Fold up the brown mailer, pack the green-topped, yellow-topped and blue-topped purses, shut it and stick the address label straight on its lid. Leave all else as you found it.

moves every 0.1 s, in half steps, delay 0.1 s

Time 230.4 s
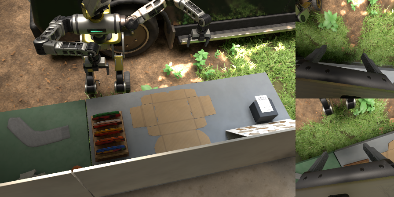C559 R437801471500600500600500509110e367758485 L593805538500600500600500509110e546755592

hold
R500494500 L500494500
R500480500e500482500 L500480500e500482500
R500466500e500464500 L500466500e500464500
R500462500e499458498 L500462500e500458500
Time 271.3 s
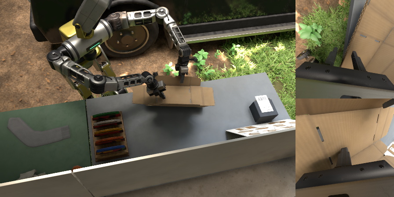C559 R540836454555583488584446510000e444774436 L567830485503596473512473405037e533766563

hold
L500500500500500500463
hold
hold
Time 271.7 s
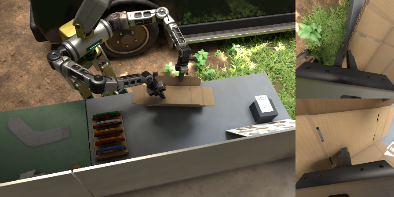C559 R540836455555583489584446510000e444774436 L567829484504596471511471405006e533767563

hold
hold
hold
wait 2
R498478501
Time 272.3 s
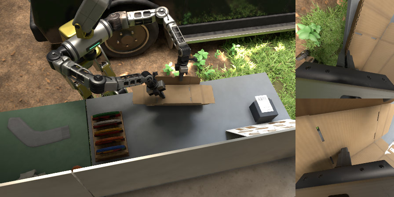C559 R540836455555583489584446510000e444774436 L567828484504596471509471405003e533766564

R494448505 L506512511
R463448518501494494500e473454468 L506512529504492502500
R425472535501490489500 L505512547504488505500
R407486545503488487500 L507512559504488505500
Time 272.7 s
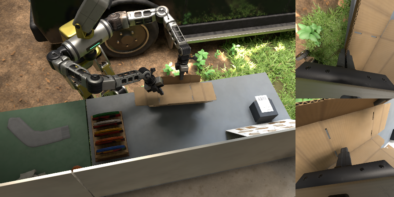C559 R534828458557582491582444512000e442768433 L568828487505596471513471405003e533766566

R405490552503490487500 L506512557504488505500
R410498561503494487500e462484466 L502512540504490505500
R416508571504496489500 L500508516
R428514580504498492500e502538493
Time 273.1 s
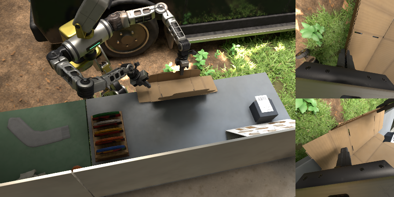C559 R512827472566575496575436516000e431763422 L569829496506596472520471406003e531767574

R446516586503498495500e517574502
R480516586503498497500e535584523
R514514577504496499500e538576536
R541506544e528562534
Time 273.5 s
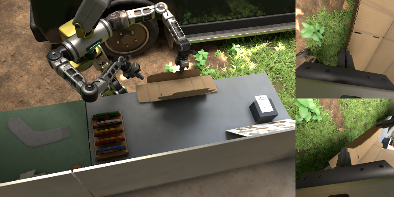C559 R506830488568574499573433516000e435776424 L569829496506596472519472406003e531767574

R555496507504496502500e513526515
R547490472507494502500 Le500498497
R535484448511490501500 L498504501501500502500
R535480438513490500500
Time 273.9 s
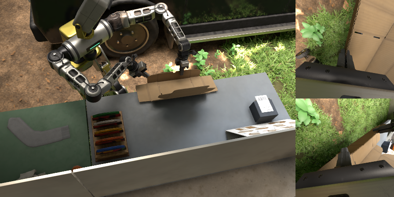C559 R516828488567574505573434516000e438782428 L569829497506596472520472406003e531767574

R541484443513490503500 L498504501
R555486460513488503500
R565490478511488501500
R568498501511490501500
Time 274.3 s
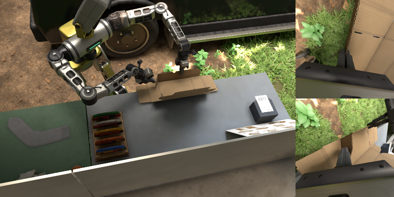C559 R526825477565574518573433515000e433782423 L569829496507596472520472406003e531767574

R567502522510490502500
R561508540510490502500
R555510545508492501500e541512557
R534508501500500500500e515500524
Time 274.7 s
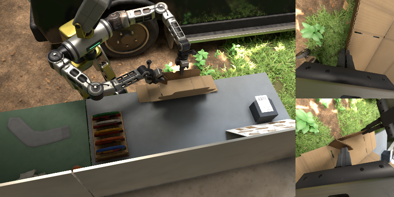C559 R541826484561574529573433516000e443785435 L569829497507596473519472406002e531767574

R508504444490510498500e490488485
R479502421485514494500
R456502437485514497500
R436502454486514499500
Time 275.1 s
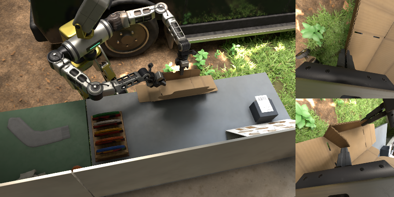C559 R538827472565574517573433516000e438783428 L569829497507596473520472406002e531767574

R425500463487512497500
R421502464487510497500
R426502460487512497500e449486457
R442504445489512499500
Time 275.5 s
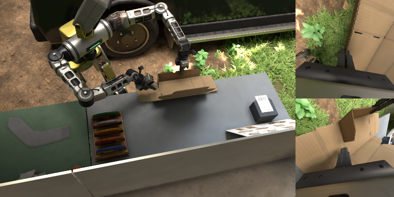C559 R521827463568574504572433516000e427780417 L569829497507596473520472406002e531767574

R458506426489510499500
R468510417489510499500
R477514418489510499500e457496476
R496522420492508499500
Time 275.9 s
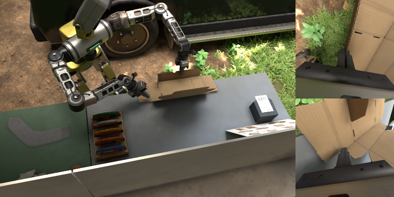C559 R514828449568573494573433515000e419780412 L569829497507596473520472406002e531768574

R517528424494506499500
R534530444
R546516470497502500500
R547500503
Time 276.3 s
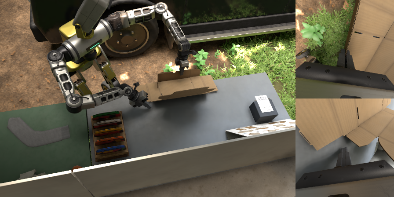C559 R520834434568572489573433515000e418782412 L569829497507596473520472406002e531767574

R540486527497502500500e544492526
R524472545e536484522
R509464555496504498500e527476517
R511462561
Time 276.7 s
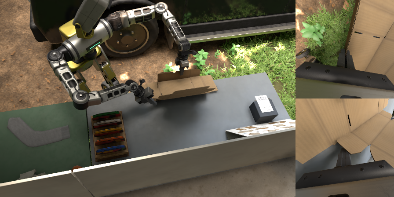C559 R526829443569572486573433515000e425779416 L569830497506596473520472406002e531767574

R523464559497502500500
R539472548497504500500
R553484536496504498500
R563496520
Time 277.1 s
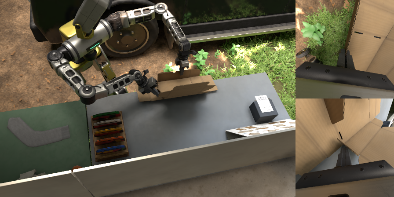C559 R534823453568571483573433515000e435777425 L569830497505596473520472406002e531767574

R569506505497502500500e545502551
R568514491497502500500
R564518484496502498500
R539516484
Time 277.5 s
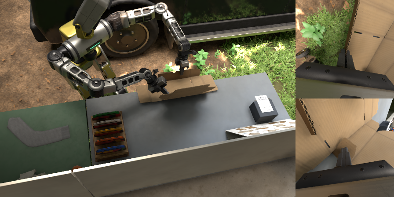C559 R546825453568571480573434516000e442778433 L569829497507596473521472406003e531767574

R515508493
hold
hold
hold
hold
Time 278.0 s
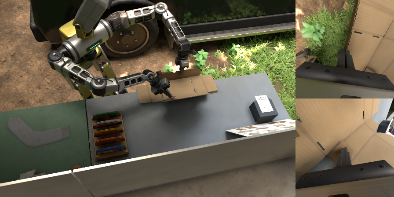C559 R550826452568570480573433516000e445780437 L569829497507596473520472406002e531767574

hold
R502502499
hold
R502502499
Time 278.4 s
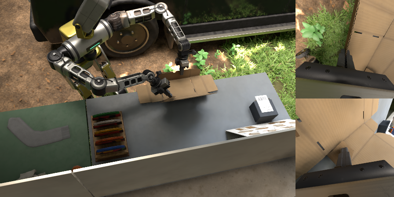C559 R550826451568570480573433516000e445781437 L569829497507596473520472406002e531767574

hold
hold
hold
R488500533511490501500
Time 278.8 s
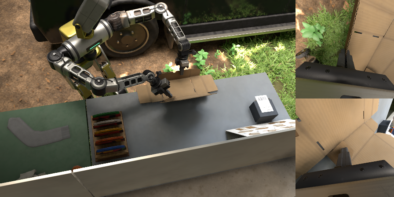C559 R550827451568570480573433516000e445781437 L569829497507596473520472406002e531767574

R476496566522480505500
R469490572525478505500e484498477
R461484560521480506500e481492474
R448466538512488505500e474480465
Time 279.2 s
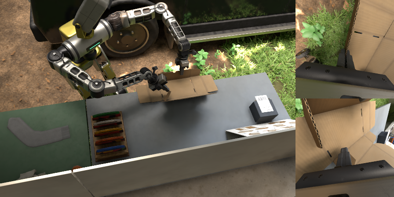C559 R545825464568573499573433516000e443781434 L569829497506596473520472406002e531767574

R435452515505494506500
R424456503502498506500
R418474498501500507500
R412504503498502507500
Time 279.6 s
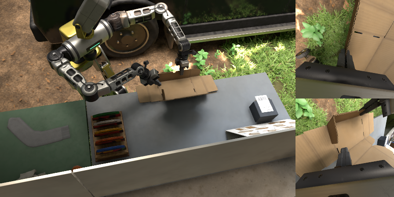C559 R527816467564577505575436516000e433775423 L569829497506596473520472406002e531767574

R408526508495502507500
R406542512495502507500e462504469
R406544512496502508500e467506475
R405544513496502508500e468510477
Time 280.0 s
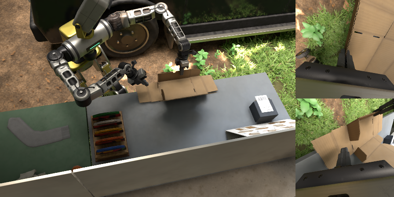C559 R507823469561579501578440517000e425776416 L569829497506596473520472406002e531767574

R406546512496502508500e469514481 Le500504500
R420548509497502505500
R440550508497502505500
R473554504
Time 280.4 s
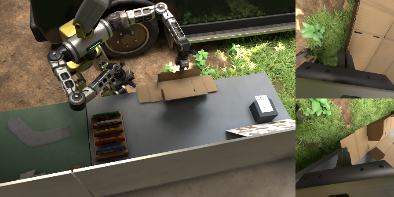C559 R490833471558582499581443517000e419781412 L569829497506596473520472406002e531767574

R501556502
R521554501e516526513
R533544499
R531502500502500499500
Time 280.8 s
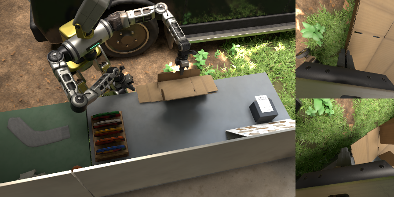C559 R493844472557582498581444518000e421787414 L569829497506596473520472406002e531767574

R521458503503498497500
R518436503505498493500
R524432504507498486500e495470494
R529434504507496484500 Le500496497
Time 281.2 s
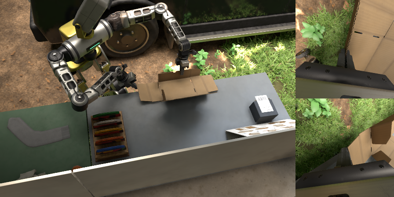C559 R497833472561579502578440516000e421782414 L569829497506596473521472406003e531768574

R536436506507496484500
R543442506508498481500
R551452505508496481500
R557462497507496484500
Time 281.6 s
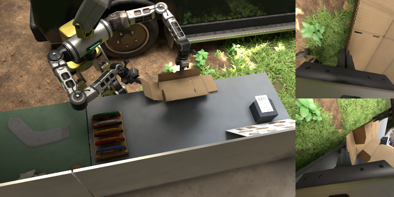C559 R505822474569572507570430515000e421779414 L569829497506596473521472406003e531767574

R562470490507496486500
R564482484505496491500
R564488481505496493500e517496512
R563492479
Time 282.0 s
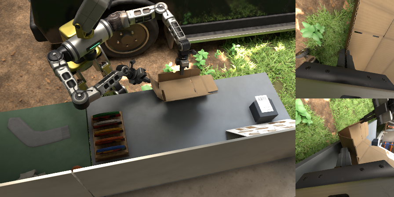C559 R520816471575565513563424514000e425780416 L569829497506596473521472406003e531767574

R560494479503498500500
R545508486503498500500
R532526492502498499500
R525536495
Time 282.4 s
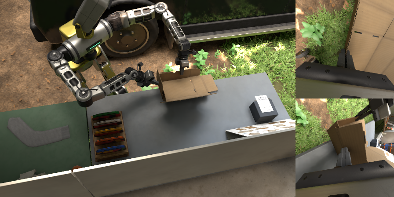C559 R530818468575564516563423513000e429781419 L569829497506596472521472406003e531767574

R526534500
R529528504501500502500
R527520504
R487516497e491500492
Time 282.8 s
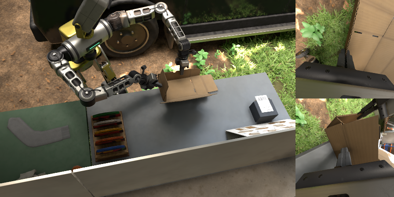C559 R535822468575564516563423513000e431783421 L569829497507596472521472406003e531767574

R441516489e459502466
R421512482e439506454
R416508483500500500500e436504457
R420486485
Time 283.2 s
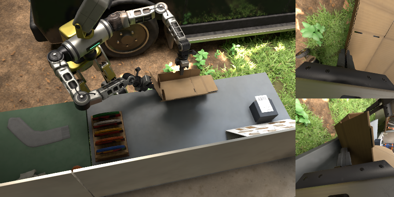C559 R523825465575564516563423513000e425784416 L569829497506596473520472406003e531767574

R425462484
R428446484
R432448486
R458464493
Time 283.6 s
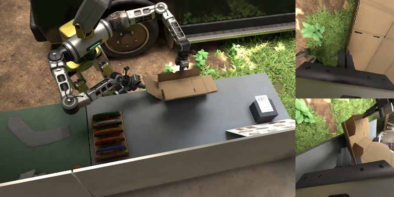C559 R505816462575564516563423513000e408780407 L569829497506596473520472406002e531767574

hold
R498498501
hold
hold
hold
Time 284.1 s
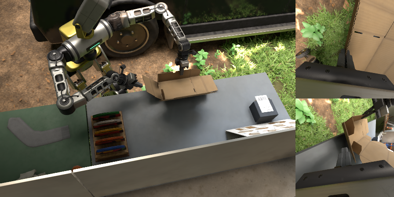C559 R503814461575564516563423513000e407779407 L569829497506596473520472406002e531767574

hold
R500498500
hold
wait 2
R473486486487494506500e482464494 Le500500500
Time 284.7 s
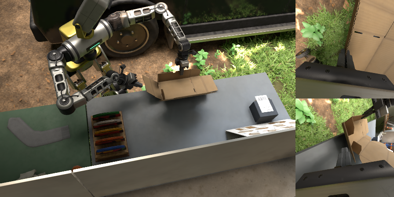C559 R503814461575564516563423513000e407779407 L569829497506596473520472406002e531767574

R447470471472488513510 L496502498501498502500
R438462465467484514508 L474502490500488500500
R438466465469484515508 L449502479500478500500
R438466465467486517500 L440500474502474499500
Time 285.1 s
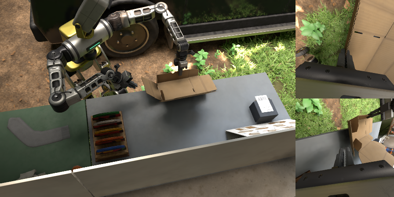C559 R491807455567574508567435536014e398767405 L563830495508596473528472408003e531766575

R442466467467484517506 L437502471502472499500
R457476476472480513500 L437504471502472499500
R475486482475474510500 L436504470503472500500e502484475
R491494489478470511500 L435506468503474500500e502476465
